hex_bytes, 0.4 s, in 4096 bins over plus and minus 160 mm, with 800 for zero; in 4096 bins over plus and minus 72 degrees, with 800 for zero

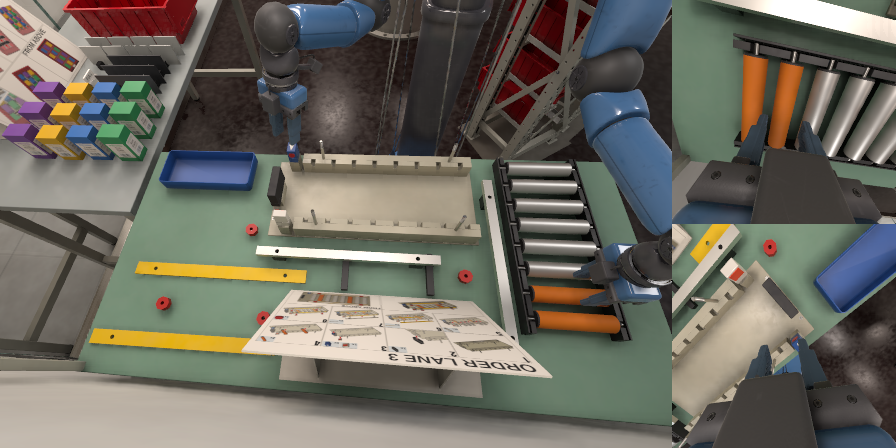R -150 544 500, -12 98 -17, -81 0 58, 40. L 465 640 152, 0 100 0, 7 0 100, 46. Base. Camera 730, -6 90 43, 100 6 0

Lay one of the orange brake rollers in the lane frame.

80080080080080080093A7FF7FE831800800800836800800800
